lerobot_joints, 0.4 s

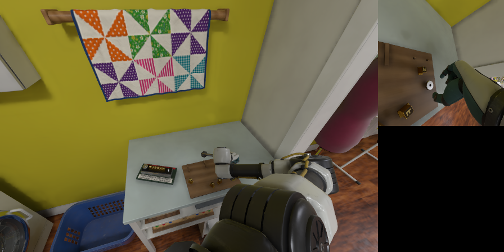R joints -40 62 102 15 -77 98, 193 -601 70, -29 -8 -95, 26 -97 0, 29, tips 16 17 124, 15 77 125, 6 44 74, -10 41 66, -21 39 60. Torso joints 456. Base. Head -50 39. Camera 44 -73 771, 51 -59 -63, -76 -65 0
{"j1.pos": -39.6, "j2.pos": 61.9, "j3.pos": 102.5, "j4.pos": 14.9, "j5.pos": -76.9, "j6.pos": 98.4, "grip.pos": 30, "thumb_x.pos": 15.5, "thumb_y.pos": 16.7, "thumb_z.pos": 123.8, "index_x.pos": 15.0, "index_y.pos": 77.4, "index_z.pos": 125.1, "middle_x.pos": 6.4, "middle_y.pos": 43.7, "middle_z.pos": 73.8, "ring_x.pos": -9.7, "ring_y.pos": 40.5, "ring_z.pos": 66.2, "little_x.pos": -21.0, "little_y.pos": 38.7, "little_z.pos": 59.7, "t1.pos": 456.5, "forward.pos": 0.0, "left.pos": 0.0, "turn_left.pos": 0.0, "pan.pos": -49.5, "tilt.pos": 38.6}

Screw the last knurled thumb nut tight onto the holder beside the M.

{"j1.pos": -36.9, "j2.pos": 57.6, "j3.pos": 99.6, "j4.pos": 12.0, "j5.pos": -76.3, "j6.pos": 94.9, "grip.pos": 30, "thumb_x.pos": 15.3, "thumb_y.pos": 16.5, "thumb_z.pos": 123.8, "index_x.pos": 15.0, "index_y.pos": 77.5, "index_z.pos": 125.1, "middle_x.pos": 6.4, "middle_y.pos": 43.7, "middle_z.pos": 73.4, "ring_x.pos": -9.7, "ring_y.pos": 40.6, "ring_z.pos": 66.4, "little_x.pos": -21.2, "little_y.pos": 39.1, "little_z.pos": 59.1, "t1.pos": 456.4, "forward.pos": 0.2, "left.pos": 0.0, "turn_left.pos": 0.0, "pan.pos": -49.5, "tilt.pos": 38.6}
